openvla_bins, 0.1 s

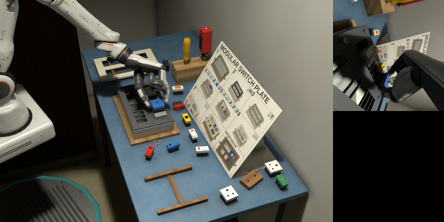R -35 -34 1605, 24 97 -3, 94 -22 26, 23, tips 21 36 176, 21 96 177, 9 64 89, -15 61 80, -31 59 73. Base. Camera 1155, -1 -74 -67

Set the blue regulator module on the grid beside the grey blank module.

128 129 129 128 128 128 13 128 128 128 128 128 128 128 128 128 128 128 128 128 128 128 128 128 128
